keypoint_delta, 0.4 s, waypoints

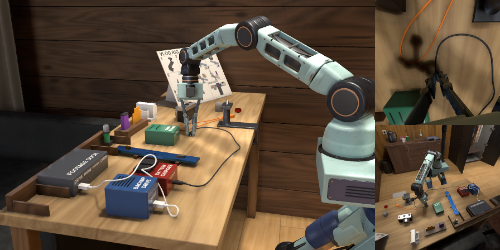R 9 484 1461, 0 98 -20, 100 0 -1, 11. Base. Camera 506, 0 30 95, 100 1 0

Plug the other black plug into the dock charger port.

R507373441497501509473501497 B500500500
